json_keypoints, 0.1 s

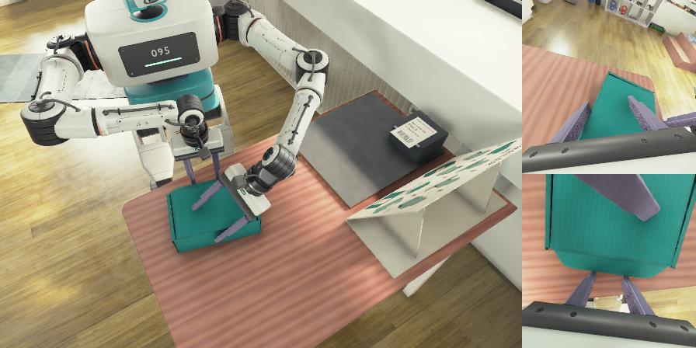R 389 23 775, 0 -1 -100, -8 -100 1, 60. L 557 -3 810, -6 -71 -70, -86 -31 39, 90. Base. Camera 1029 -5 1608, -57 18 -80, 33 94 -3
{"right": {"points": [388.5, 24.5, 894.7, 391.8, 63.1, 774.2, 385.7, -17.0, 775.1]}, "left": {"points": [564.7, 81.7, 894.6, 509.5, -20.4, 831.7, 604.4, 14.0, 788.4]}, "base": [0.0, 0.0, 0.000]}

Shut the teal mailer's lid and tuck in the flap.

{"right": {"points": [400.3, 22.9, 893.8, 403.5, 62.4, 773.6, 397.3, -17.7, 774.0]}, "left": {"points": [571.1, 76.6, 899.8, 524.4, -33.1, 843.3, 603.8, 17.0, 786.7]}, "base": [-0.1, 0.0, 0.000]}
